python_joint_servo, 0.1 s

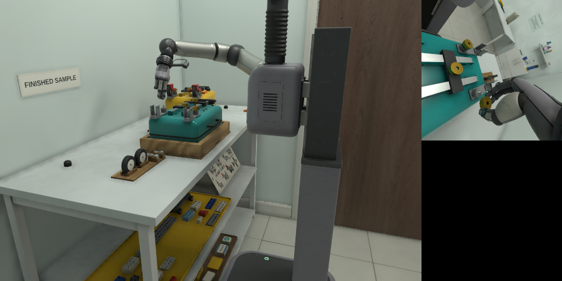R joints 114 46 79 90 -43 -74 -76, 487 -69 953, 20 7 -98, -38 93 -1, 18, tips 13 23 104, 20 55 105, 5 52 105, -8 36 47. Torso joints 638. Base. Camera -98 977 1153, 33 -89 -31, -94 -34 -1
arm.servo_j([1.984, 0.808, 1.373, 1.566, -0.743, -1.286, -1.333])
arm.gripper.move(0.018)
arm.move_thumb(0.013, 0.023, 0.104)
arm.move_index(0.020, 0.055, 0.105)
arm.move_middle(0.005, 0.052, 0.105)
arm.move_ring(-0.008, 0.036, 0.047)
torso.move(0.638)
base.move(0.000, 0.000, 0.000)

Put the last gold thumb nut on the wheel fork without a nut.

arm.servo_j([1.953, 0.761, 1.385, 1.585, -0.718, -1.288, -1.394])
arm.gripper.move(0.003)
arm.move_thumb(0.013, 0.035, 0.101)
arm.move_index(0.019, 0.049, 0.103)
arm.move_middle(0.005, 0.047, 0.103)
